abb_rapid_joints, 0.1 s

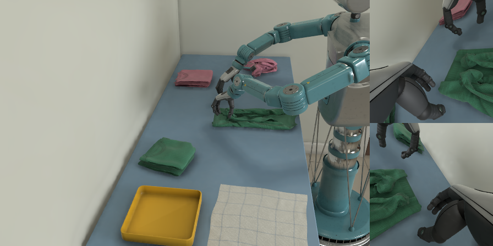R joints 77 31 -86 83 55 -50 32, 592 -102 87, -1 0 -100, 88 48 0, 43, tips 15 18 124, 21 76 126, 4 76 126. L joints 74 32 -81 86 52 -52 32, 589 115 87, 0 0 -100, -89 46 0, 43, tips 15 -18 124, 21 -76 125, 4 -76 125. Torso joints 316. Base. Camera 452 1650 966, 18 -84 -52, -98 -18 -4
T_ROB_R: MoveAbsJ [77.4,30.6,-85.6,83.4,55.4,-49.9,32.5], vmax, fine, tool0;
T_ROB_R: g_MoveTo 42.9;
T_ROB_R: Set_thumb [15.0,17.9,124.1];
T_ROB_R: Set_index [21.0,75.6,125.5];
T_ROB_R: Set_middle [4.2,76.0,125.5];
T_ROB_L: MoveAbsJ [73.9,32.5,-80.8,85.6,52.2,-52.4,32.3], vmax, fine, tool0;
T_ROB_L: g_MoveTo 43.4;
T_ROB_L: Set_thumb [15.3,-17.6,124.2];
T_ROB_L: Set_index [21.0,-76.1,125.1];
T_ROB_L: Set_middle [4.2,-76.0,125.0];
Set_torso [316.4];
Set_base [0.0,0.0,0.0];

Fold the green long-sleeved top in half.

T_ROB_R: MoveAbsJ [77.4,30.2,-85.6,83.0,55.8,-49.7,31.7], vmax, fine, tool0;
T_ROB_R: g_MoveTo 43.2;
T_ROB_R: Set_thumb [15.2,17.6,124.1];
T_ROB_R: Set_index [20.9,74.8,125.5];
T_ROB_L: MoveAbsJ [74.0,32.2,-80.9,84.9,53.1,-52.0,30.8], vmax, fine, tool0;
T_ROB_L: g_MoveTo 43.6;
T_ROB_L: Set_thumb [15.2,-17.2,124.1];
T_ROB_L: Set_index [21.1,-76.8,125.3];
T_ROB_L: Set_middle [4.1,-76.3,124.9];
